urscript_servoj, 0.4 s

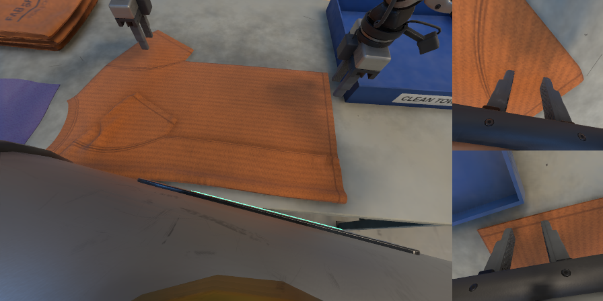R joints 98 34 -111 88 -83 73 -43, 494 -168 873, 0 0 -100, -100 -8 0, 39. L joints 87 50 -97 69 -89 78 -61, 542 364 865, 5 0 -100, 98 17 5, 38. Torso joints 381. Base. Head 14 66. Camera 98 15 1230, 40 10 -91, 25 -97 0
servoj([1.7048, 0.5908, -1.9426, 1.5285, -1.4399, 1.2818, -0.7564]) # right
rq_move(165) # right
servoj([1.5192, 0.8687, -1.7000, 1.2017, -1.5603, 1.3589, -1.0644]) # left
rq_move(166) # left
set_torso([0.381])
set_base([0.000, 0.000, 0.0000])
set_head([0.2488, 1.1478])

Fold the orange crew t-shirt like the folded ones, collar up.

servoj([1.6312, 0.4530, -1.9096, 1.2356, -1.4123, 1.2910, -0.9771]) # right
servoj([1.4815, 0.5983, -1.6724, 0.6812, -1.4986, 1.4167, -1.3218]) # left
set_base([0.000, 0.000, -0.0001])
